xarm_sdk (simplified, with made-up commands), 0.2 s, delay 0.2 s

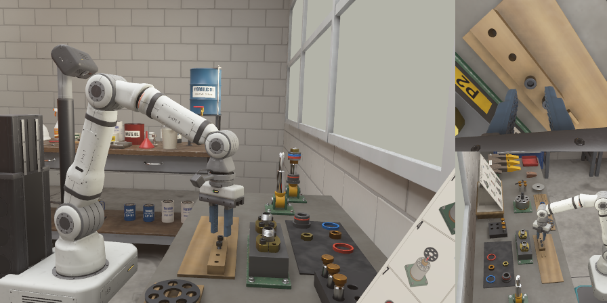R 520 -92 79, 0 0 -100, -90 44 0, 32. Base. Camera 679 -957 397, -16 98 -13, 99 17 2
arm.set_servo_cartesian([520.3, -92.4, 78.9, -179.8, 0.2, -116.1])
arm.set_gripper_position(246)
base.move(0.0, 0.0, 0.0)

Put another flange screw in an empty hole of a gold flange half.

arm.set_servo_cartesian([520.4, -92.4, 74.4, -179.8, 0.2, -114.6])
arm.set_gripper_position(199)
base.move(-0.1, 0.0, 0.0)
